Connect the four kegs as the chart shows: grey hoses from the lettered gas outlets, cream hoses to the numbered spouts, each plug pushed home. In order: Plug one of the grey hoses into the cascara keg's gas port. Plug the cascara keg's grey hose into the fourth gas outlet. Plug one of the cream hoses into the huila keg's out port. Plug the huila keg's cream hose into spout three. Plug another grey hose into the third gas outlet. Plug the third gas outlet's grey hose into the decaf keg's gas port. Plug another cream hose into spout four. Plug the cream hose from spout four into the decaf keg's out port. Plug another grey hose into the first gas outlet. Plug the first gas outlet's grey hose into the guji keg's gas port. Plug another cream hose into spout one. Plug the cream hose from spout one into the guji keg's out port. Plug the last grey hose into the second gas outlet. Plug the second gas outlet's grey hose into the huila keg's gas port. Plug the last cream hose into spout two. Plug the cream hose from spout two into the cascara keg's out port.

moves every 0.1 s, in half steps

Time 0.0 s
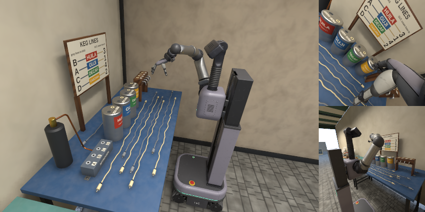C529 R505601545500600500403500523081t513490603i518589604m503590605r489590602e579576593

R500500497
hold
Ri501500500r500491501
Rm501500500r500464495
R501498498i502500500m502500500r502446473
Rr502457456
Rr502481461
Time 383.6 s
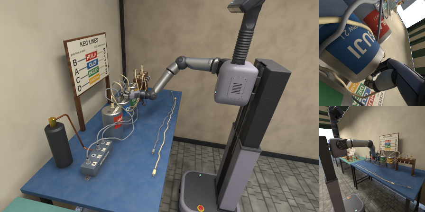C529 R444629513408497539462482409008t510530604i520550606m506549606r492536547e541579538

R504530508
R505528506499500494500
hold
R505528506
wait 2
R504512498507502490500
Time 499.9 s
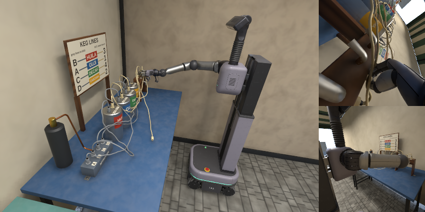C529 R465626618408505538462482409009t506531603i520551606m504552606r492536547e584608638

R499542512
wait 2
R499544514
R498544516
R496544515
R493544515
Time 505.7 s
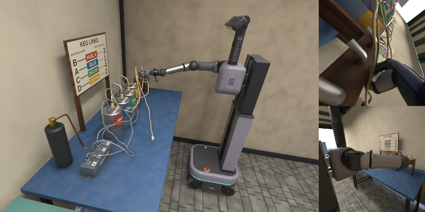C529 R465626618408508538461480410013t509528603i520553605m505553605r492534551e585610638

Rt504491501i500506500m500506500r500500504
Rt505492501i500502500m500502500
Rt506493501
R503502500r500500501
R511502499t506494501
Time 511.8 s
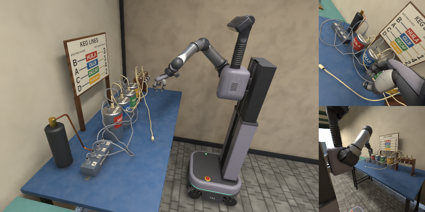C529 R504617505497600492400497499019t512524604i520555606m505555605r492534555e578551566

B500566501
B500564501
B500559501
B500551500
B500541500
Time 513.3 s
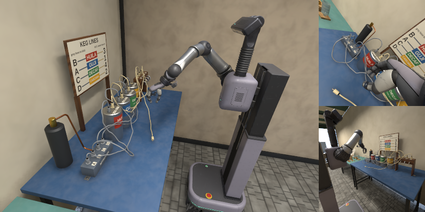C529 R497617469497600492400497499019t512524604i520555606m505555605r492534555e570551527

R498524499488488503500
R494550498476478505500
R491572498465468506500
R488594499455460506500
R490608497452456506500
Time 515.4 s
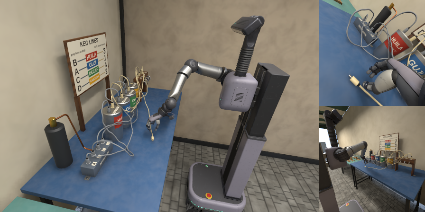C529 R497668470497600491400497492019t512524604i520555606m505555605r492534555e555581527

R498564499
R498566499
R500558500
R501546498
R501534498
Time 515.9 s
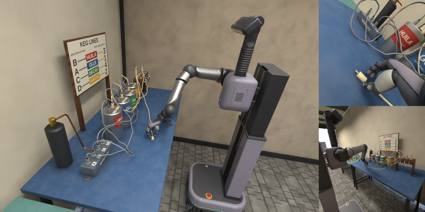C529 R497680470498600491400497492019t512524604i520555606m505555605r492534555e554589525

R501524498
R503518500
hold
hold
hold
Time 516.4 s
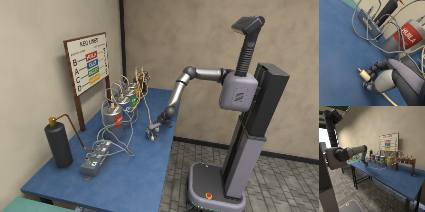C529 R497682470497600491400496492019t512524604i520555606m505555605r492534555e554591524

Rt500499501
R500510500
Rt500498501
R500510500
hold
R500504500
R500500500t500503500i500495500m500496500
R500498500t500505500i500494500m500495500
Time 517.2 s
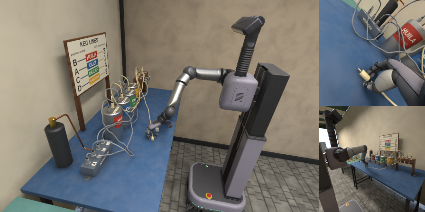C529 R497682470497600491400497492018t512525605i520554606m505555605r492534555e554591524

Ri499494500m500495500
Ri499495500m500495500
Rt500501499i499499499m500495500
Rm500494500
Rt501505499i500495499m500499499
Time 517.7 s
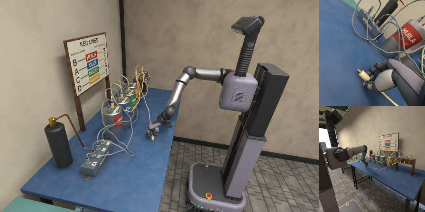C529 R497682470497600491400497492012t512525605i520551606m506547606r492534555e554591524

R503500500t501512497i499492498m499497497r500500499
Rt502518495i499490497m499494496r500500497
Rt502519494i498489497
hold
Ri498490496r500500498
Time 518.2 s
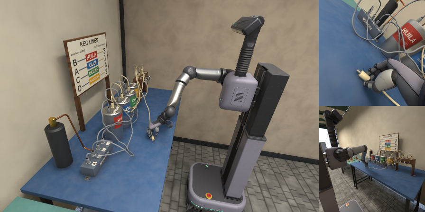C529 R497682470497600491400497492009t512527605i521549606m505548605r492534553e554591524

Ri498489496m500492497r500500498
hold
Rr500500498
hold
hold
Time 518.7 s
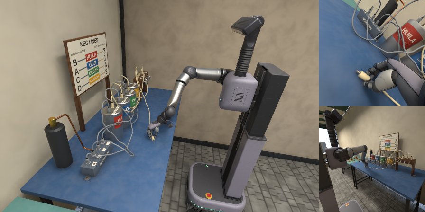C529 R497682470497600491400497492009t512527605i521549606m506547605r492534550e554591524

R501494498t503519494r500501498
R500486500
R502472504503500502500
R504458511508500506500
R509438527516498515500i497489496r500501499
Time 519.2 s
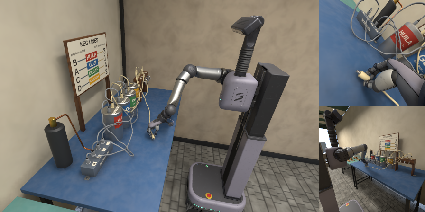C529 R497678471496600493400495492009t512527605i522549606m506548606r492535548e554588525

R514422544525496524500
R521408561534494531500e523408520
R524400574542494537500e529404518
R526394581545494540500
R527394584548494542500
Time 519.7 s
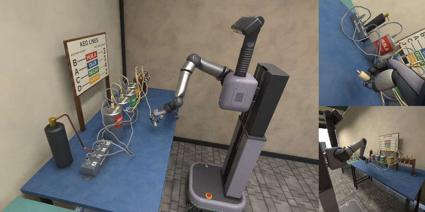C529 R500660484475595516404477485009t512527605i522549606m506548606r492536547e558572528

R525394585548494542500
R521398587548492542500
R511404591545490540500
R498414597545488537500
R484426606544486531500
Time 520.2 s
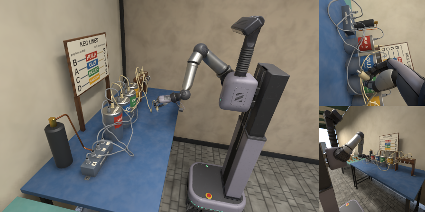C529 R502641502450576541414460469009t512527605i522549606m506548606r492536547e567556528

R472434612543486526500e530462533
R464440616542484524500
R460444618541484522500
R457446618541482522500
R457446618541482522500
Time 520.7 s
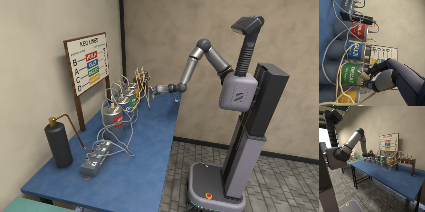C529 R495629525435554553425459448009t512527605i522549606m506548606r492536547e572549535

R457444618541482522500
R457446621541482522500
R457444621541482522500
R457446621541482522500e511506559
R457446621541482522500
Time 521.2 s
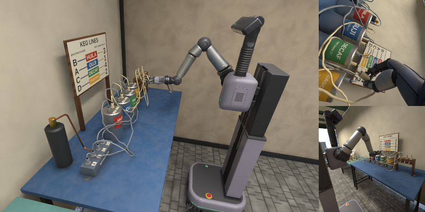C529 R487617549422529556437467430009t512527605i522549606m506548606r492536547e576548544

R457446621541482522500
R456446620541482522500
R454448616538482519500
R442452602534482511500
R431458583528482499500
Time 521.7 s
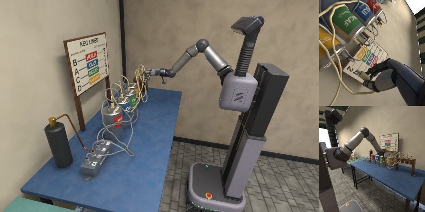C529 R477607571413506550450480416009t512527605i522549606m506548606r492536547e576552554

R411464557521482483500
R398470535515482471500
R390476522508484463500
R392478516506488462500
R409482511504492468500
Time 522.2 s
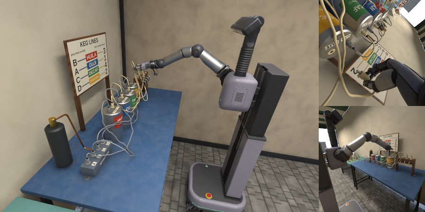C529 R457603579410520540459495409009t512527605i522549606m506548606r492536547e569561555

R432486506504496475500
R460490497
hold
hold
R500496497
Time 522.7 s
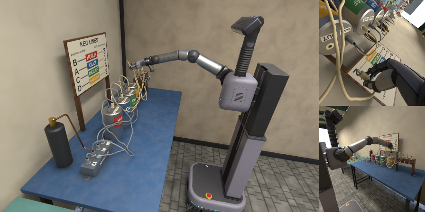C529 R451602579412527539460500409009t512527605i522549606m506548606r492536547e563570553

hold
hold
R504520498500498507500
R510544497499498517500
R514574495498500526500
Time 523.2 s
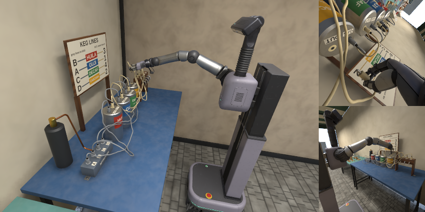C529 R451606579411523538460498408009t511527605i522549606m506548606r492536547e563571554

R515588494498500532500
R515590494498502532500
R514580495501502528500
R511562496500502520500
R507544498
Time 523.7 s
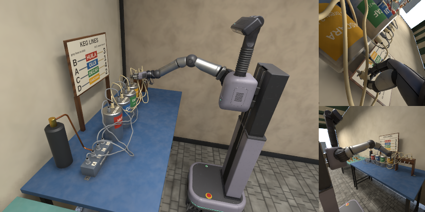C529 R453621578408507539460490409009t511527605i522549606m506548606r492536547e562579559

R504530498
R502520497
R502512497
hold
hold
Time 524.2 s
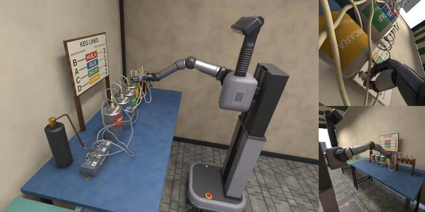C529 R453624578408506539460490409009t511527605i522549606m506548606r492536547e562583560

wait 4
R502498497
hold
R504496495
hold
R502496497
hold
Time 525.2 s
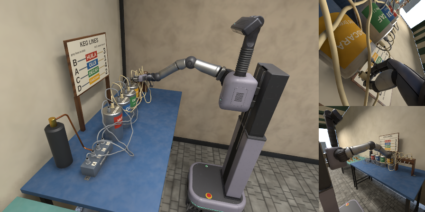C529 R453624578408506539460490409009t511527605i522549606m506548606r492536547e562583560

hold
R501498498494500505500
R501498498488500509500
R501500498487500510500
R501502498
R501502498
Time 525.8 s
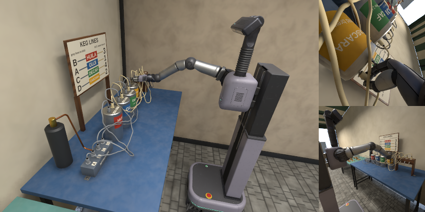C529 R453625578408504539461483410009t511527605i522549606m506548606r492536547e562585561

R501504498
R502506497
R502508497
R502508497
R501510498
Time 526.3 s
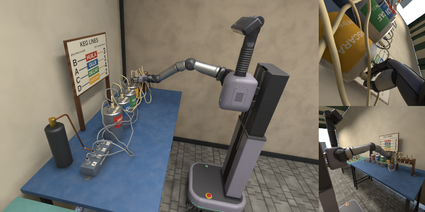C529 R453625578408504539461482410009t511527605i522549606m506548606r492536547e561586561

R501510498
R501510498501500498500
hold
hold
hold
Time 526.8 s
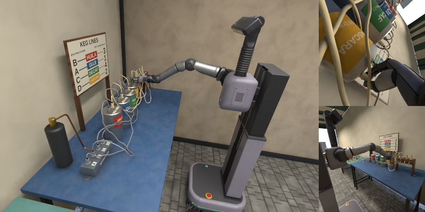C529 R453626578408503539461482410009t510527605i521548606m506548606r492536547e561587561

R500502497
R500494500
R498488499
R499484502
R498484499
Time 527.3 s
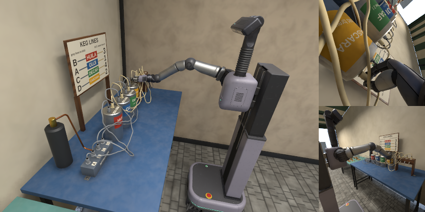C529 R453625578408504539461483410009t511527605i522549606m506548606r492536547e561586560

hold
hold
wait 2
R503500500
R503502500
R503506500
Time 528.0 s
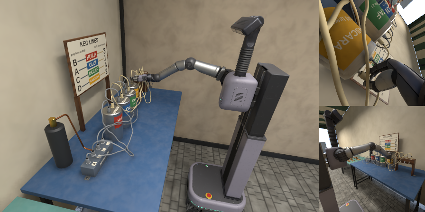C529 R453624579408504539461483410009t511527605i522549606m506548606r492536547e561585560

R501508498
R502510497
R502510497
R502510497
R502510497
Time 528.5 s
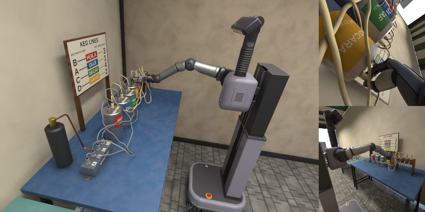C529 R453626579408503539461482410009t511527605i522548606m506548606r492536547e561587560

R501510498
R501510498
hold
hold
R501502498
R501494498
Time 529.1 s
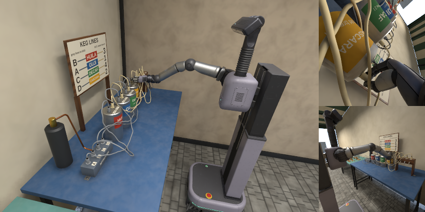C529 R453626578408503539461482410009t510527605i521548606m506548606r492536547e561587560

R503482500
R504472498
R504464498
R505464496
R502474497
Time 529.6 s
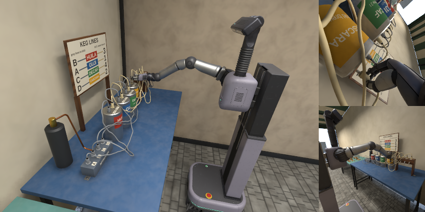C529 R453622578408504539461483410009t511527605i522548606m506548606r492536547e562583560

hold
hold
R501494498
hold
hold
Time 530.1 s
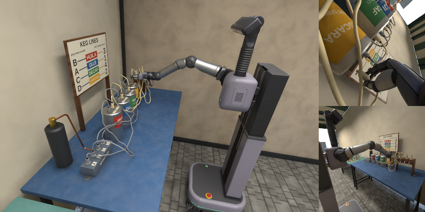C529 R453620578408504539461483410009t511527605i522549606m506548606r492536547e562582560

hold
hold
R500506497502500491500
R500516497505500484500
R500520497505498484500
R501522496
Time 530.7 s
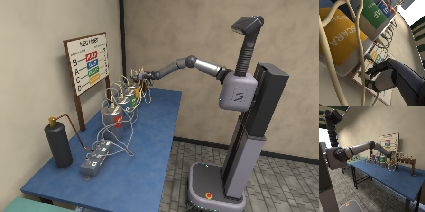C529 R453622579408509539460487409009t511527605i522549606m506548606r492536547e562581560

R501518496
R502516497
R502512497501500498500
R502512497
R502510497
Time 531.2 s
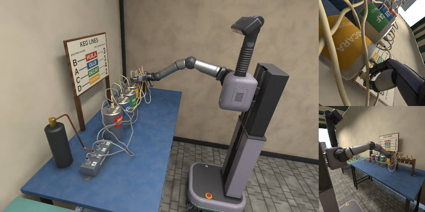C529 R453625578408511538460488409009t511527605i522548606m506548606r492536547e561583559

R502510497
R501510498
hold
hold
hold
R500500500
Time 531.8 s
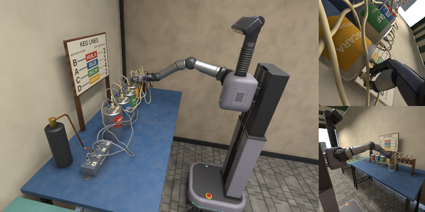C529 R453626578408510538461488409009t510527605i521548606m506548606r492536547e561584559

R500494500
R500490500
R498486499
R500488497
R500492497
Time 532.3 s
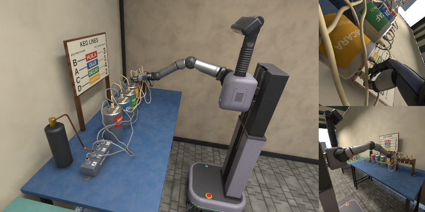C529 R453624578408511538460488409009t511527605i522548606m506548606r492536547e561583559

R501500498
R501504498
R501508498
R502510497
R502510497
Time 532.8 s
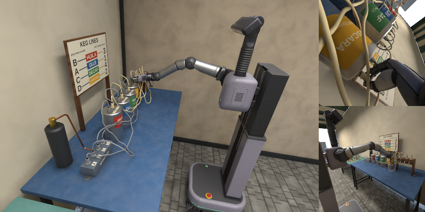C529 R453625578408511538460488409009t511527605i522548606m506548606r492536547e561584559

R502510497
hold
hold
hold
R501500498e504498508
R501492498
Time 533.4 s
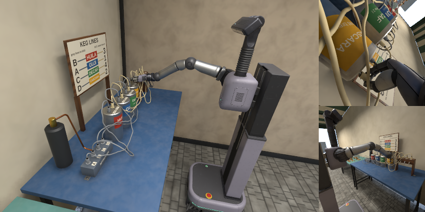C529 R453626578408510538461488409009t510527605i521548606m506548606r492536547e561584559

R500478500
R501462498
R501438498
R502422497
R502424497
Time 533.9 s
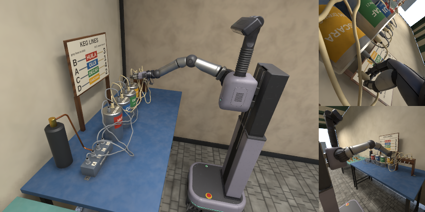C529 R453619578408511538460488409009t511527605i522548606m506548606r492536547e563579560

R502434497
R502456497
hold
hold
hold
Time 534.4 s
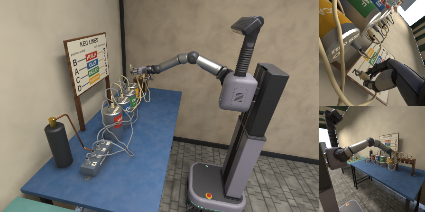C529 R453610578408511538460488409009t511527605i522548606m506548606r492536547e564574559

hold
hold
R501510498501500506500
R502526497499500512500
R502548497499502517500
R502562497499502522500
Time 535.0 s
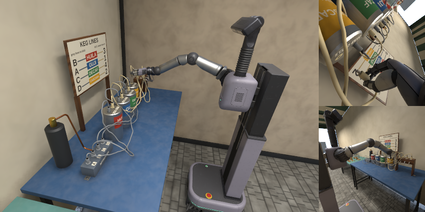C529 R453613578408507538461486409009t511527605i522548606m506548606r492536547e563577560

R502562497499502522500
R504554498500502520500
R504540498499500514500
R504530498
R502520497
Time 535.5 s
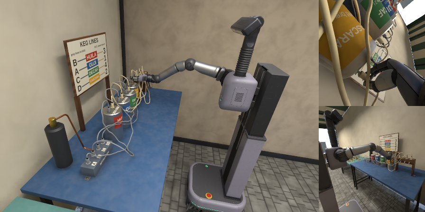C529 R453623578408497539462481410009t511527605i522548606m506548606r492536547e561587561

R502516497
R502512497
R502510497
R502510497
R501508498
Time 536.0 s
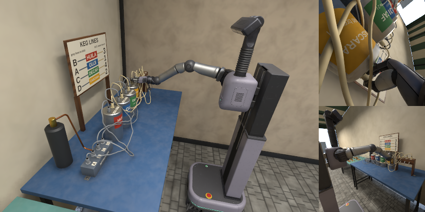C529 R453626578408496539462481409009t511527605i522548606m506548606r492536547e561590561

R501508498
hold
hold
hold
R502514501501500498500t504521493i496488496m498490495r500501500
R502526504t504522492
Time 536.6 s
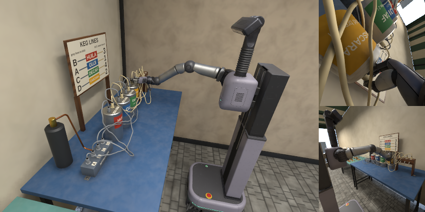C529 R453626578408496539462480409009t510527605i521549606m506548606r492536547e561591561

R502532507502500497500
R502536507i498487495m500489495
R501536506504502495500
R499536504
R500538507
